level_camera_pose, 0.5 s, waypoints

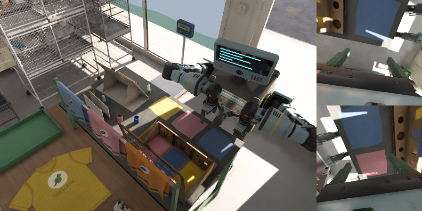R 312 1049 928, 1 100 -1, -72 0 -70, 110. L 465 1048 783, 0 100 0, 71 0 71, 110. Base. Camera 1242, 0 72 70, 100 0 0
R578762482501600499428500430110 L616762446500600500571500571110 B500500500

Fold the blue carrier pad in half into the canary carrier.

R580771482501600499428500430087 L615771448500600500571500571087
